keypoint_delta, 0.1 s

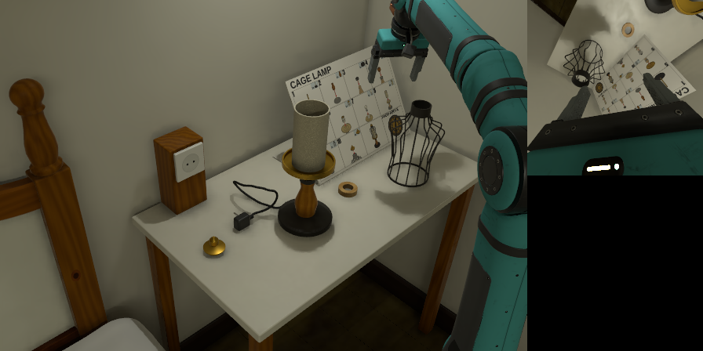R 315 596 1215, -4 98 21, -99 -1 -14, 95. Camera 938, 0 59 81, 100 -1 0

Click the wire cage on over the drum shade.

R560523528498494521499497513
